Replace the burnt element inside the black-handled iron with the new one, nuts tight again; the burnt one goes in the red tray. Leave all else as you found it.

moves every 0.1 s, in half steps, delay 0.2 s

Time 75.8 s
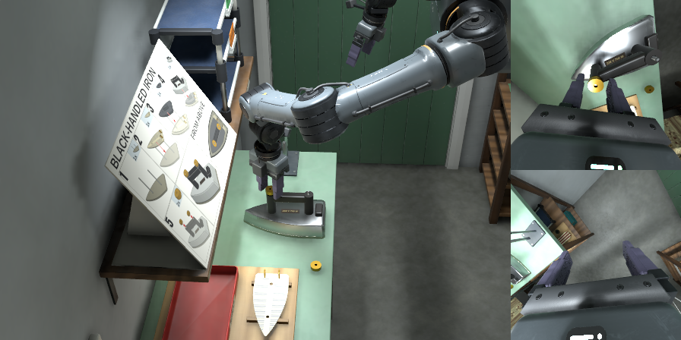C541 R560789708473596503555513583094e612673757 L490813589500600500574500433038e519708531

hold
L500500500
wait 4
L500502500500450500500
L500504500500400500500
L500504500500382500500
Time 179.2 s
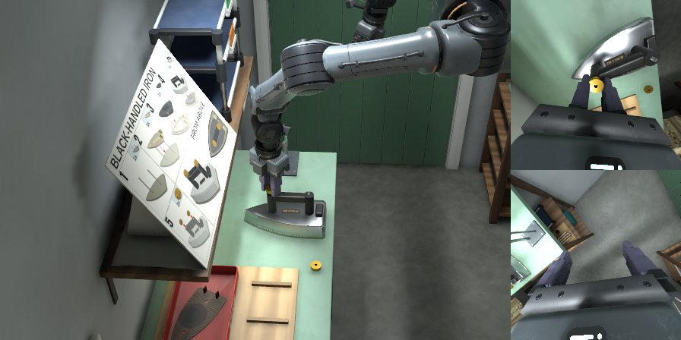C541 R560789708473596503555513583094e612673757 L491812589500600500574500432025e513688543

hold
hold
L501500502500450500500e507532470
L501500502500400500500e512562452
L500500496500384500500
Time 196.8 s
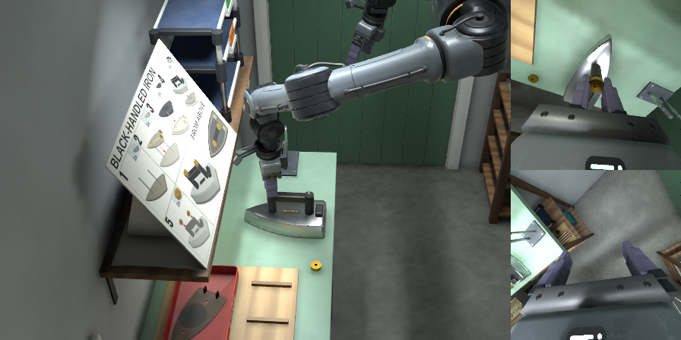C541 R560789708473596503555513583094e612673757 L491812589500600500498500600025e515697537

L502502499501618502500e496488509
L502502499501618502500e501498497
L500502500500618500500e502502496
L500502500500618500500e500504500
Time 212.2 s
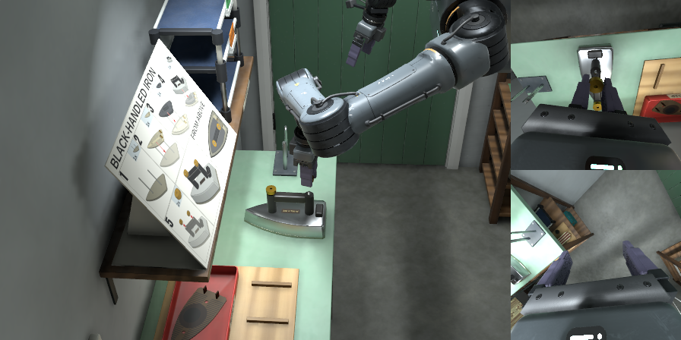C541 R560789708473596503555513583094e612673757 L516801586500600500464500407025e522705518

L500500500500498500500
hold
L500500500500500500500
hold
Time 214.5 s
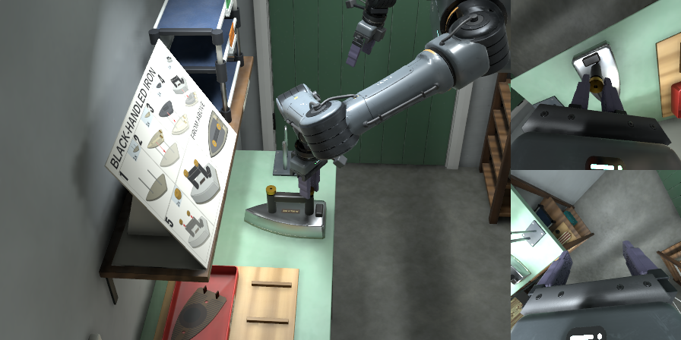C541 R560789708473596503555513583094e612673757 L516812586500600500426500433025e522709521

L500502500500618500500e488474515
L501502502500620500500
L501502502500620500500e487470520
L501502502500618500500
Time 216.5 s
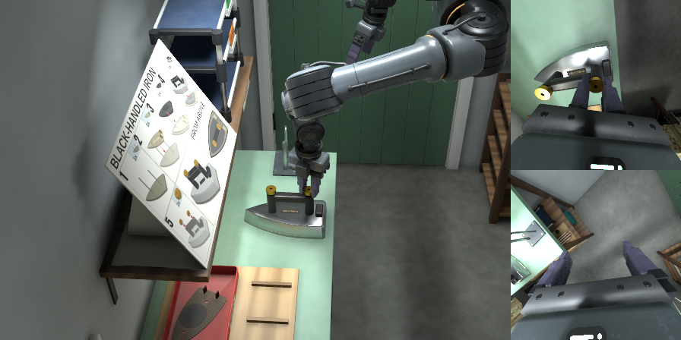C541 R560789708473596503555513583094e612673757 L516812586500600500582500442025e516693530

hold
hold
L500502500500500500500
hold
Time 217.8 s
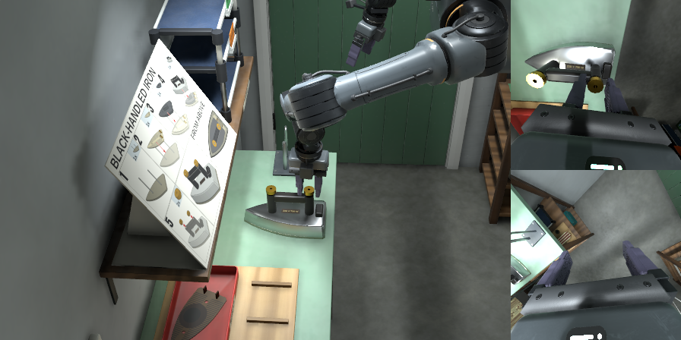C541 R560789708473596503555513583094e612673757 L516812586500600500599500489036e517697527

L500500500500382500500
L500500500500382500500
L500500500500382500500e511524491
L500500500500382500500
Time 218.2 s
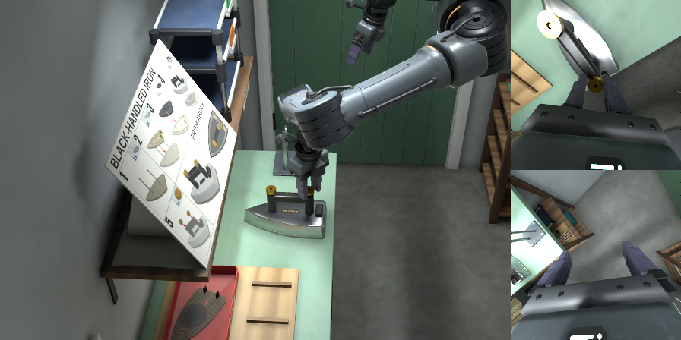C541 R560789708473596503555513583094e612673757 L516812586500600500571500571036e520704523

L500500500500382500500
L500500500500382500500
L500500500500382500500
L500500500499380498500e511522495
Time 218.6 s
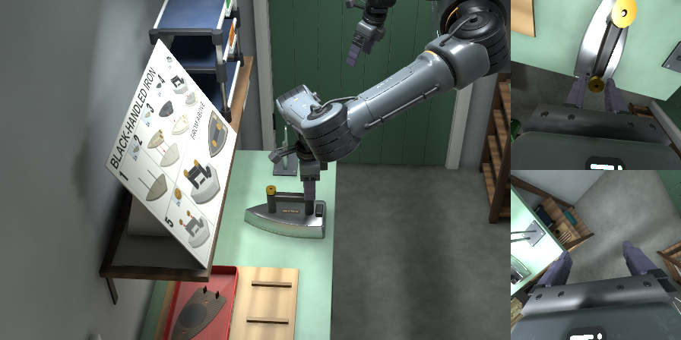C541 R560789708473596503555513583094e612673757 L516812586500600500489500599036e523710520

L500500500499380498500
L498500501500382500500
L500500500500382500500e505508497
L500500500500382500500e498498501
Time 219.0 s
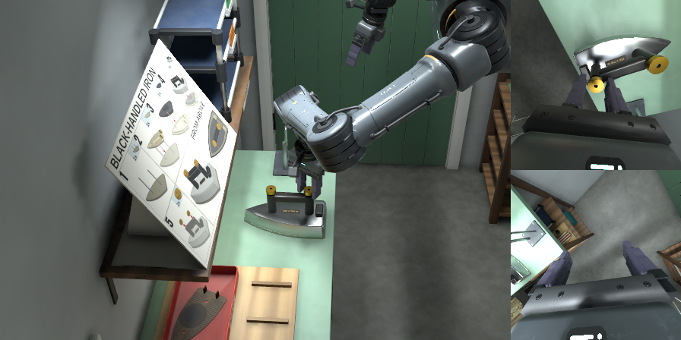C541 R560789708473596503555513583094e612673757 L515812586500600500415500552036e526715519

L498500501500382500500e500500500
L503500501500382500500e498498501
L502500499500382500500e498498501
L498500501500382500500e498496501
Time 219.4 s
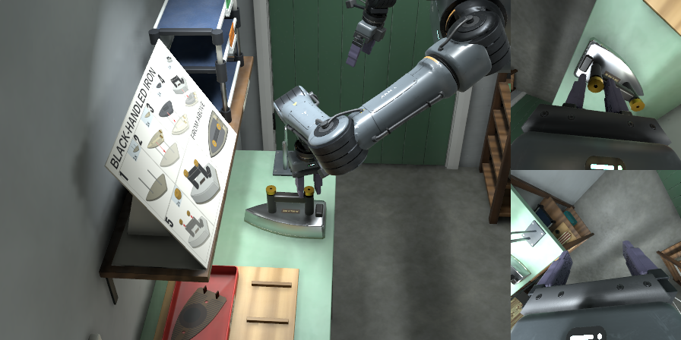C541 R560789708473596503555513583094e612673757 L515812586500600500406500466036e527717518

L500500500500390500464
L500500500500432500500
L502500499500476500500
L500500500500496500500
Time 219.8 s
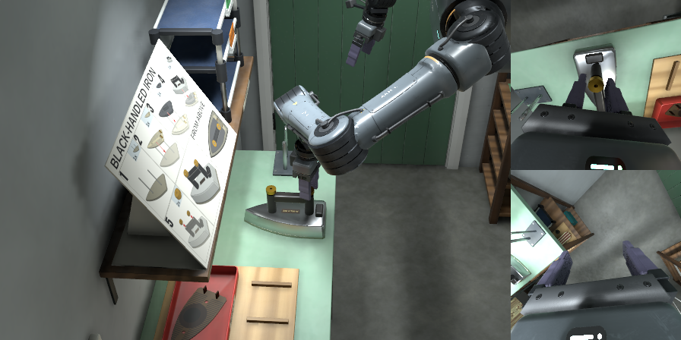C541 R560789708473596503555513583094e612673757 L516812586500600500461500408036e527717518

hold
L500500500
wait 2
L500500500500550500500e492486503
L500500500500600500500
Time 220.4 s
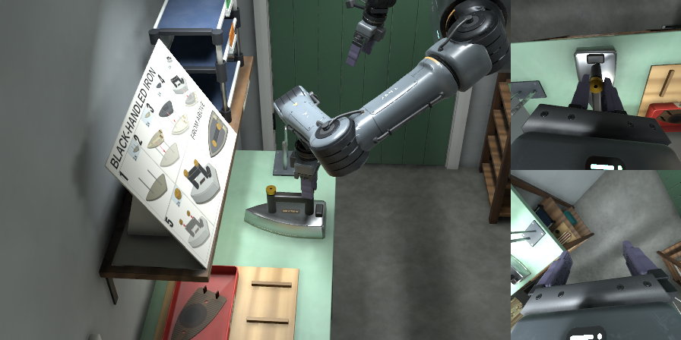C541 R560789708473596503555513583094e612673757 L516812586500600500465500406025e527718518

L500500500500616500500
L500500500500618500500e485474507
L500500500500620500500
L500500500500618500500
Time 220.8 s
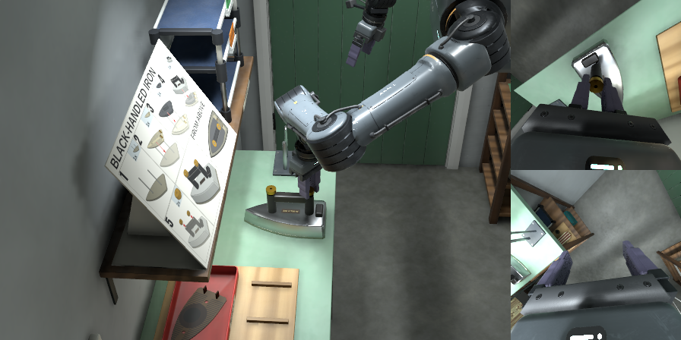C541 R560789708473596503555513583094e612673757 L516812586500600500419500442025e525714519

L500500500500618500500e486474511
L501500502500620500500
L501500502500618500500
L501500502500618500500e487470513
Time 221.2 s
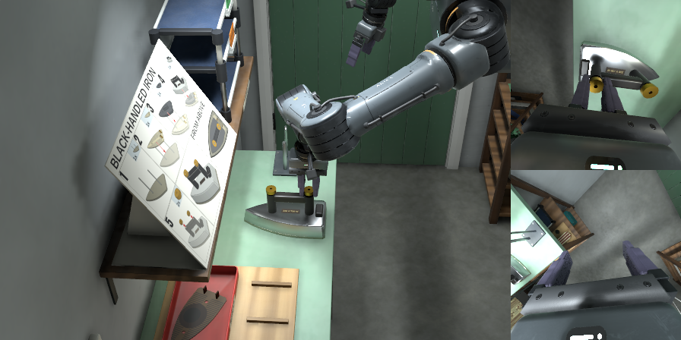C541 R560789708473596503555513583094e612673757 L515812586500600500404500528025e522709521

L503500501500618500500
L503500501500618500500
L503500501500620500500e487470517
L502500499500620500500
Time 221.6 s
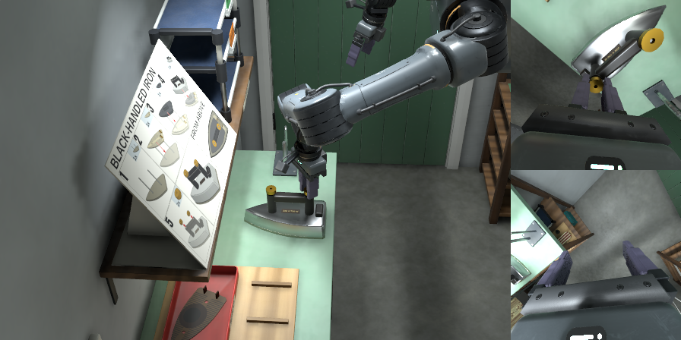C541 R560789708473596503555513583094e612673757 L515812586500600500462500592025e519703524

L502500499500618500500e488466522
L502500499500618500500
L502500499500618500500e495484508
L502500499500618500500e499498503
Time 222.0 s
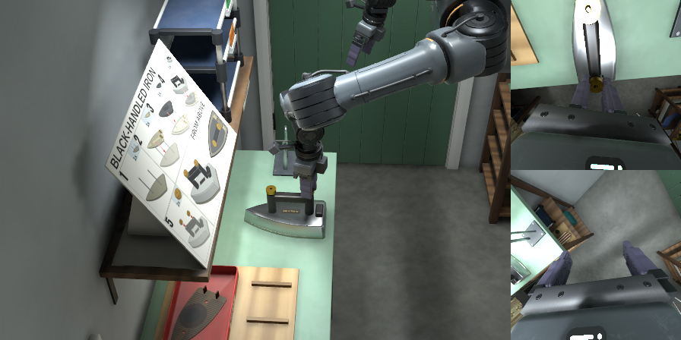C541 R560789708473596503555513583094e612673757 L515812586500600500549500587025e517696528

L502500499500618500500e500500500
L502500499500618500500e501500497
L502500499500618500500
L501500497500620500500e500498500
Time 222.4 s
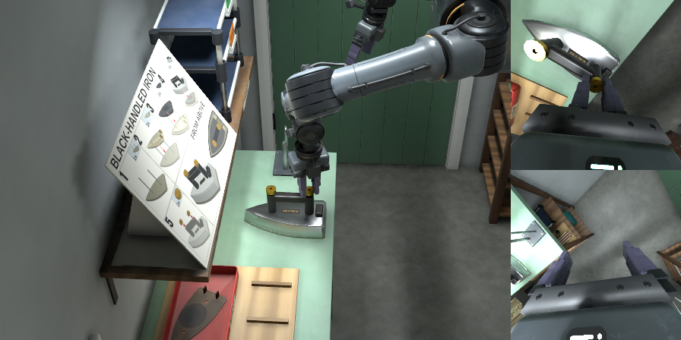C541 R560789708473596503555513583094e612673757 L515812586500600500599500517025e516694530

L501500497500620500500
L501500497500610500511
L499500498500568500500
L499500498500524500500
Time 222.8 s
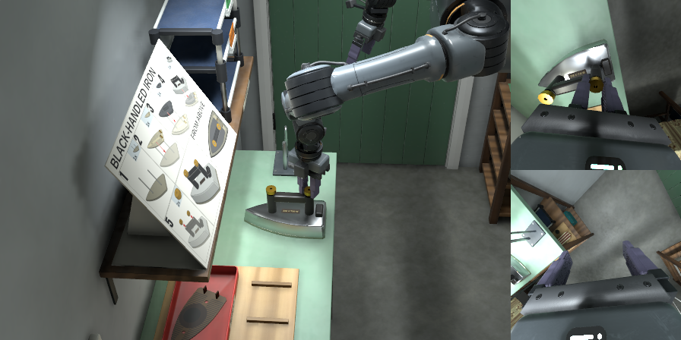C541 R560789708473596503555513583094e612673757 L516812586500600500574500433025e516692531

hold
L500500500
hold
hold
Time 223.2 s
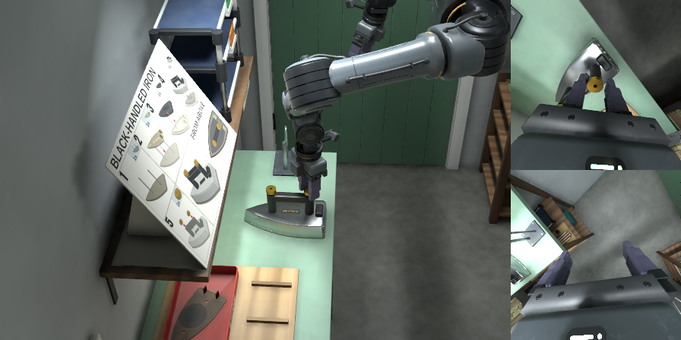C541 R560789708473596503555513583094e612673757 L516812586500600500550500414036e515690533

hold
L500500500500450500500
L500500500500400500500
L500502500500384500500
L500500500500382500500
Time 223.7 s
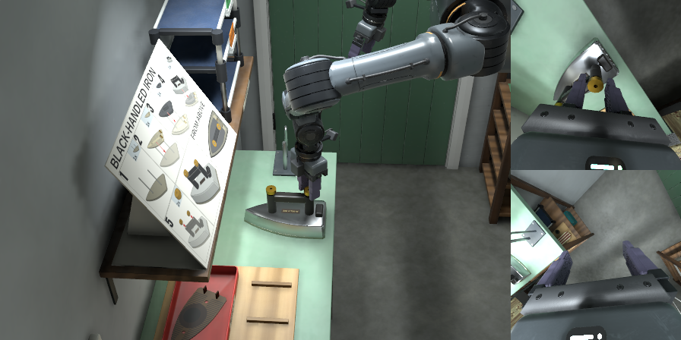C541 R560789708473596503555513583094e612673757 L516812586500600500563500422036e515691532

L500500500500382500500
L499500498500382500500
L500500500500382500500
L500500500500382500500
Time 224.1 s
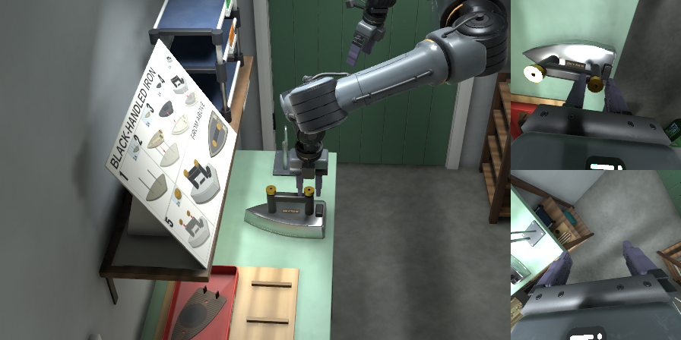C541 R560789708473596503555513583094e612673757 L516812586500600500600500500036e518699526

L500500500500382500500e510524489
L500500500500382500500
L500500500500382500500
L500500500500380500500
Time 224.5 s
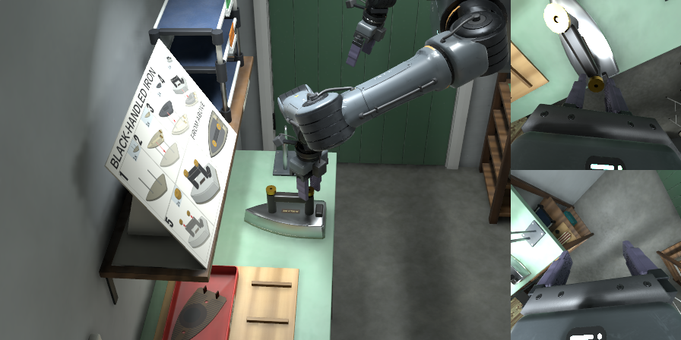C541 R560789708473596503555513583094e612673757 L516812586500600500562500578036e521705522

L500502500500380500500
L498502501500382500500e511522495
L500500500500382500500
L500500500500382500500
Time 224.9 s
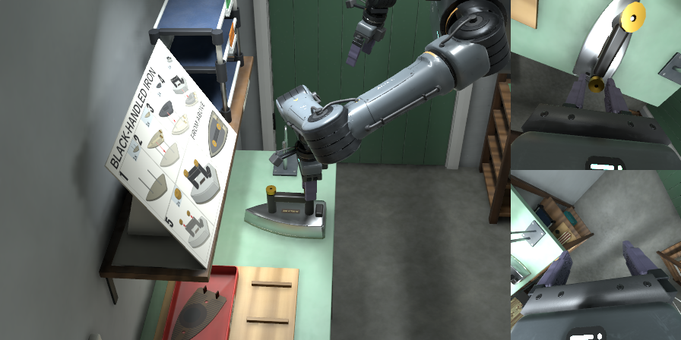C541 R560789708473596503555513583094e612673757 L516812586500600500477500597036e524712520

L502500499500382500500
L500500500500382500500e508514497
L500500500502382499500e498498501
L498500501500382500500e497496502
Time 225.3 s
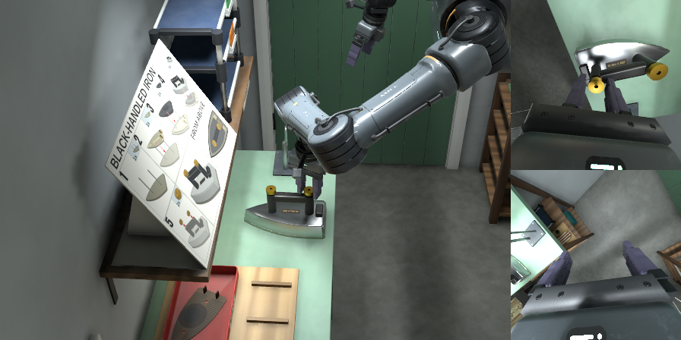C541 R560789708473596503555513583094e612673757 L516812586500600500410500543036e527717518

L500500500500382500500e497496502
L501500502502382499500
L500500500502382499500e500498500
L500500500499390498464
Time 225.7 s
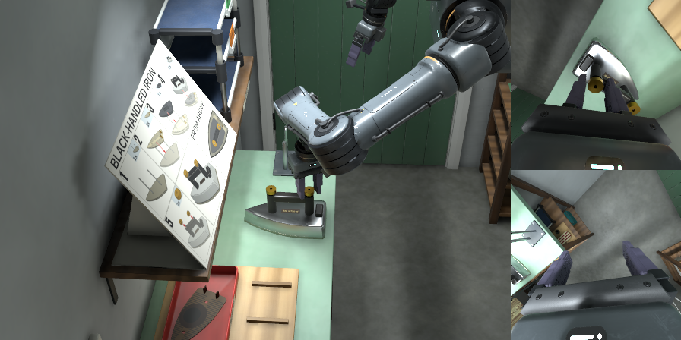C541 R560789708473596503555513583094e612673757 L516812586500600500410500456036e526717518

L498498501500432500500
L502500499500476500500
L502500499500496500500
hold
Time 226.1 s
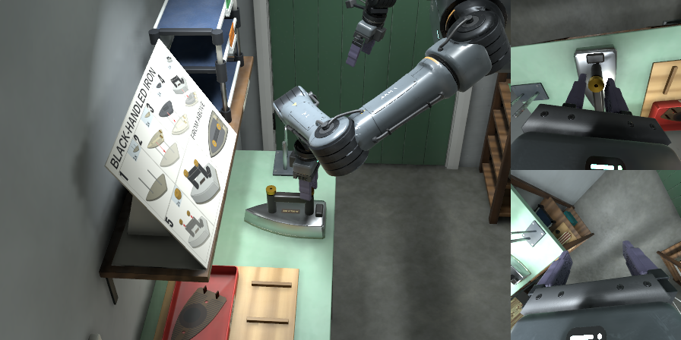C541 R560789708473596503555513583094e612673757 L515812586500600500463500407036e527718518

hold
hold
hold
L500500500500550500500e490484504
L500500500500600500500
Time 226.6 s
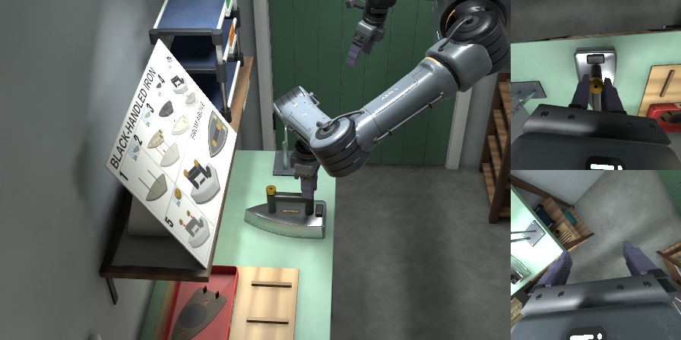C541 R560789708473596503555513583094e612673757 L516812586500600500465500406025e527718518

L500500500500616500500
L500500500500618500500
L500500500500618500500e485472510
L500500500500618500500
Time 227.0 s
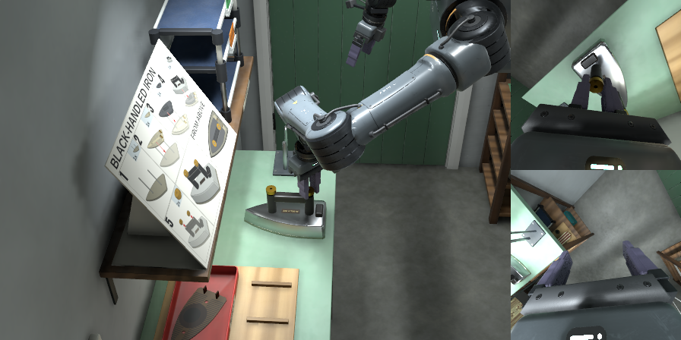C541 R560789708473596503555513583094e612673757 L516812586500600500413500451025e525714519

L501500502500620500500
L501500502500620500500e486472511
L501500502501618502500
L501500502501618502500
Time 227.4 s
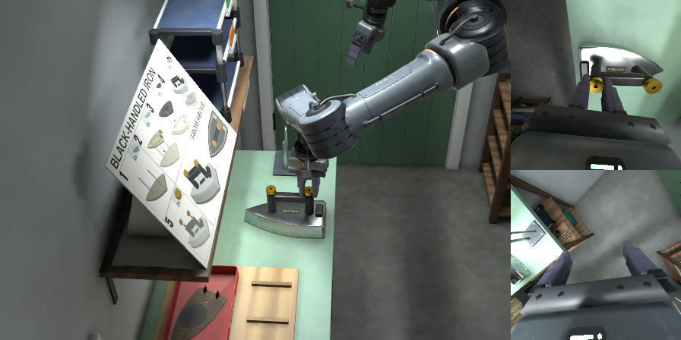C541 R560789708473596503555513583094e612673757 L515812586500600500408500538025e522709521

L501500502500618500500e486470516
L503500501500618500500
L503500501500618500500
L503500501500618500500e487466520
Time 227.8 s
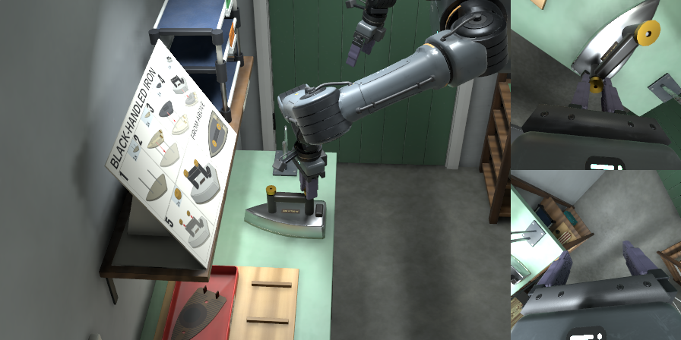C541 R560789708473596503555513583094e612673757 L515812586500600500472500596025e519703524

L503500501500618500500
L502500499500620500500
L502500499500618500500e495484508
L502500499500618500500e498492501
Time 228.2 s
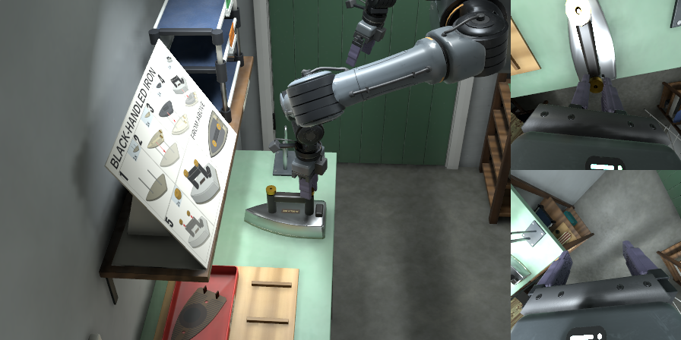C541 R560789708473596503555513583094e612673757 L515812586500600500558500582025e517696529

L502500499500618500500e499498503
L502500499500618500500e501502494
L502502499500618500500e501502497
L501502497500620500500e501500497
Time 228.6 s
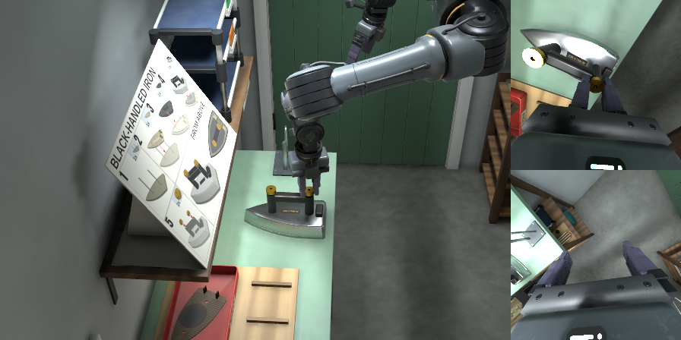C541 R560789708473596503555513583094e612673757 L515812586500600500600500506025e516693531

L501502497500620500500
L499502498500610500511
L499502498500568500500
L499500498500524500500
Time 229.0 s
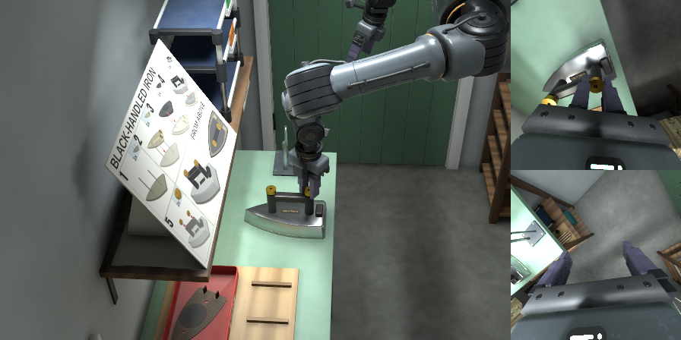C541 R560789708473596503555513583094e612673757 L516812586500600500567500425025e516693531

hold
hold
L500500500
hold
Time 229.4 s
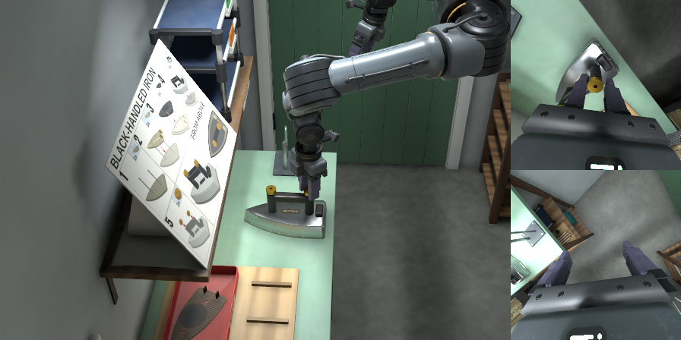C541 R560789708473596503555513583094e612673757 L516812586500600500550500414036e515690533

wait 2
L500500500500450500500
L501500502500400500500e516550462
L500502500500384500500
L499502498500382500500
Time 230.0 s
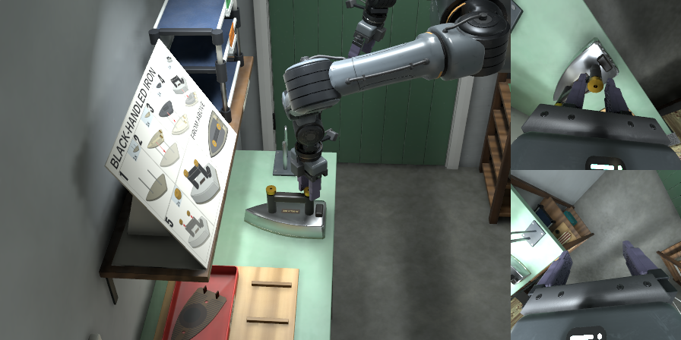C541 R560789708473596503555513583094e612673757 L516812586500600500563500422036e515692532

L498500501500382500500
L500500500500382500500
L502500499500382500500
L500500500500382500500
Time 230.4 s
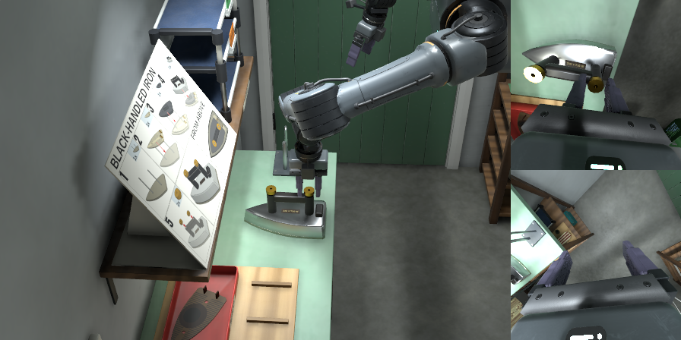C541 R560789708473596503555513583094e612673757 L515813586500600500600500500036e519702525

L500500500500382500500e511524491
L500500500500382500500
L500500500500382500500e507514496
L500500500500380500500
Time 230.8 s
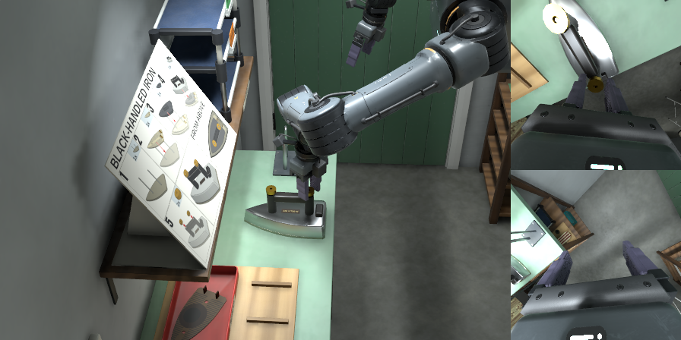C541 R560789708473596503555513583094e612673757 L516813586500600500562500578036e522708521

L498500501500382500500
L500502500499382498500
L500500500500382500500e511522495
L500500500500382500500
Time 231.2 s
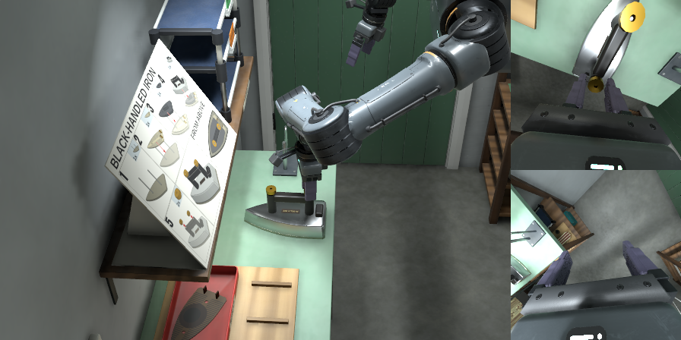C541 R560789708473596503555513583094e612673757 L516813586500600500477500597036e524712520

L500500500500382500500
L500500500500382500500e506512498
L500500500500382500500e497494502
L500500500500382500500e497496502
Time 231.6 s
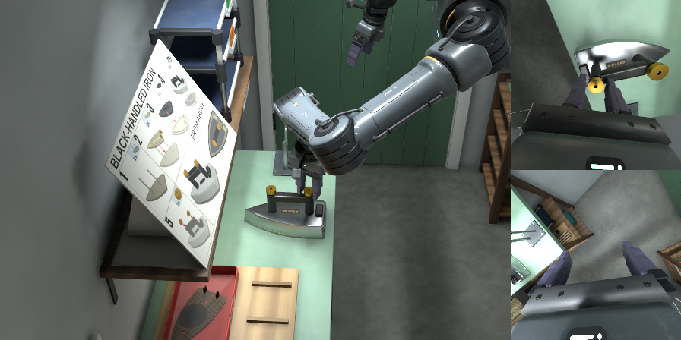C541 R560789708473596503555513583094e612673757 L516813586500600500410500543036e527718518

L500500500500382500500e500500500
L500500500500382500500e500500500
L500500500500382500500e502502499
L500500500502390499464e498496501
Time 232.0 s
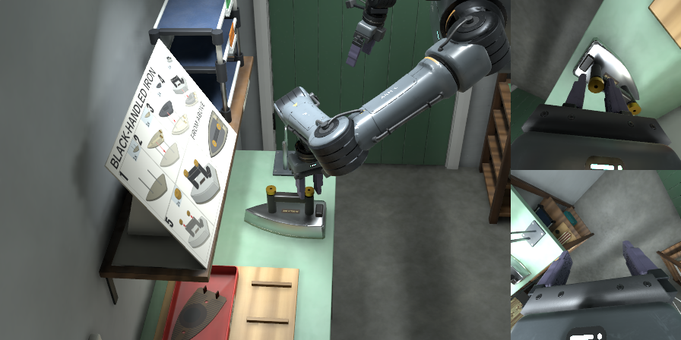C541 R560789708473596503555513583094e612673757 L516813586500600500410500456036e527717518

L500500500502430499500
L500500500500476500500
L500500500
L500500500500500500500
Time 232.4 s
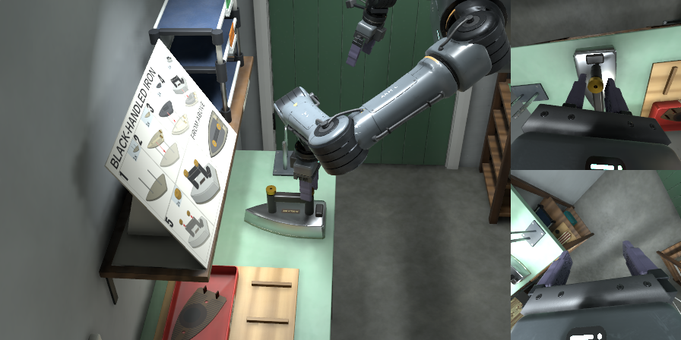C541 R560789708473596503555513583094e612673757 L515813586500600500463500407036e527717518

hold
hold
hold
L500500500500550500500
L500500500500600500500e485476507
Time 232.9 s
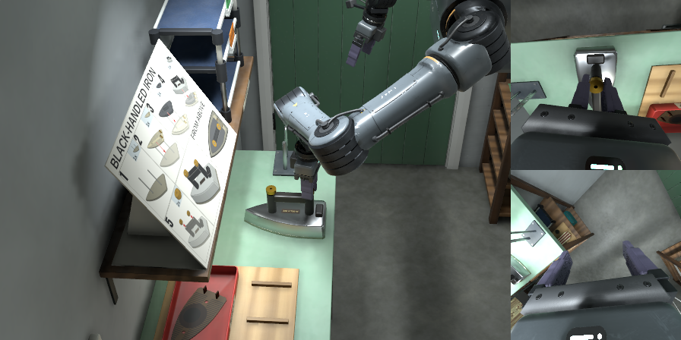C541 R560789708473596503555513583094e612673757 L516813586500600500465500406025e527717518

L500500500500616500500
L500500500500618500500
L500500500500620500500
L500500500500618500500e484470512
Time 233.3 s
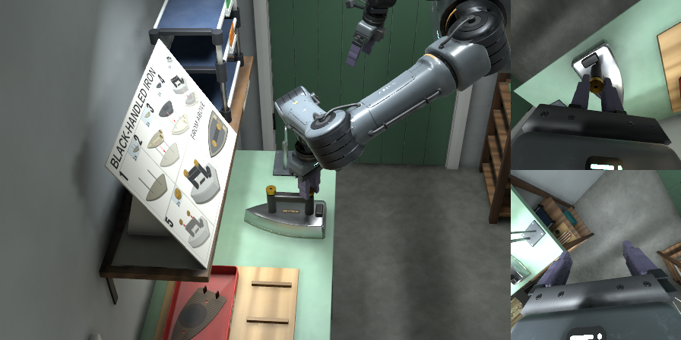C541 R560789708473596503555513583094e612673757 L516813586500600500419500442025e525713519

L501500502500618500500
L501500502500618500500
L501500502500618500500
L501500502500620500500e485466514
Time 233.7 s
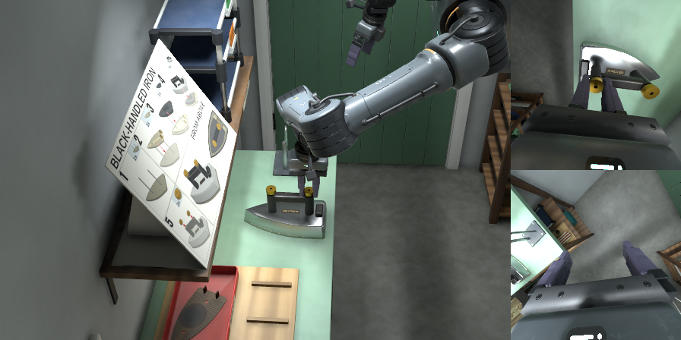C541 R560789708473596503555513583094e612673757 L515813586500600500404500528025e522708522

L501500502500620500500
L503500501500618500500
L503500501501618502500
L503500501501618502500e488468519
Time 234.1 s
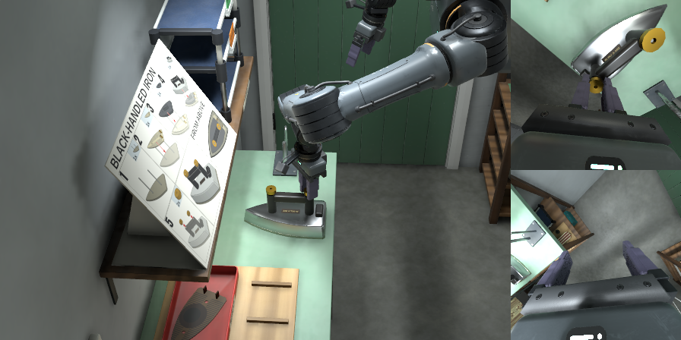C541 R560789708473596503555513583094e612673757 L515813586500600500462500593025e519701525

L502500499500618500500
L502500499500618500500e492476514
L502500499500618500500e497490507
L502500499500618500500e500500500
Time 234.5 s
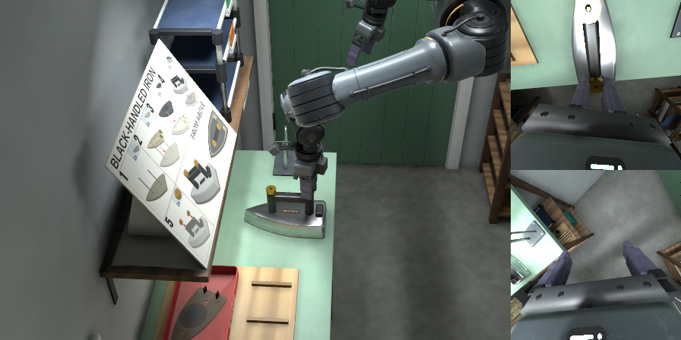C541 R560789708473596503555513583094e612673757 L515813586500600500548500587025e516695529

L502500499500618500500e501500497
L502500499500620500500e500498500
L502500499500620500500e500500500
L502500499500618500500e499498506
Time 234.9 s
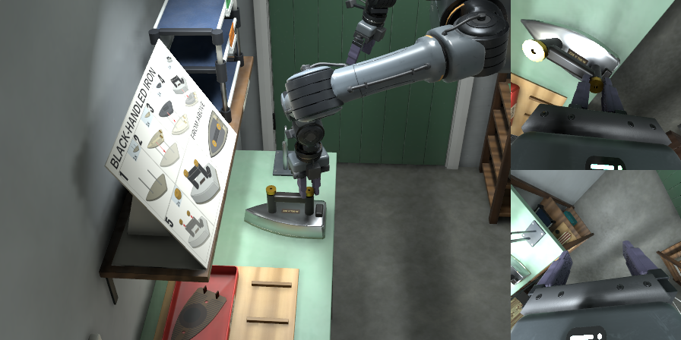C541 R560789708473596503555513583094e612673757 L515813586500600500599500517025e516694530

L502500499500618500500
L499500498500610500511
L499500498500568500500
L499500498500524500500
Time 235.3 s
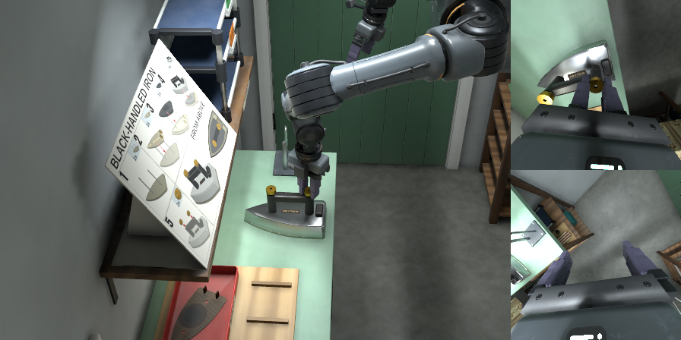C541 R560789708473596503555513583094e612673757 L516813586500600500574500433025e515692532

hold
hold
hold
L501500502500450500500e509532473
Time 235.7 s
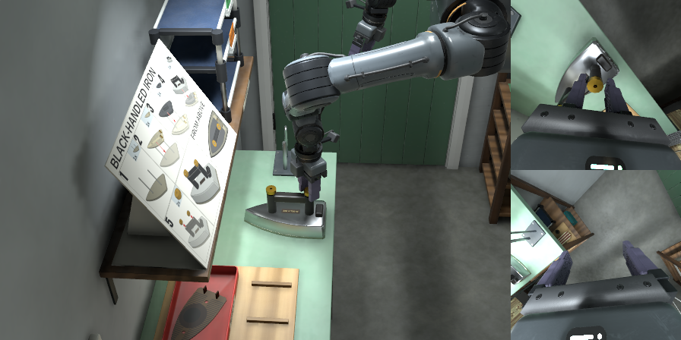C541 R560789708473596503555513583094e612673757 L516813586500600500550500414036e515690534

L501500502500400500500
L501502497500382500500
L497500499500382500500
L500500500500382500500
